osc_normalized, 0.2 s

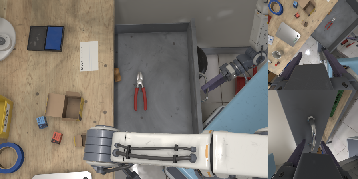R 457 -75 49, 22 93 -29, -24 -24 -94, 56. L 492 359 505, 0 0 -100, 0 -100 0, 80. Camera 412 332 1292, 20 -15 -97, -72 -70 -4

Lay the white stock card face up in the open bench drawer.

[-0.007, -0.005, 0.002, 0.003, 0.002, -0.001, -0.46, 0.000, 0.000, 0.000, 0.000, 0.000, 0.000, -1.00]
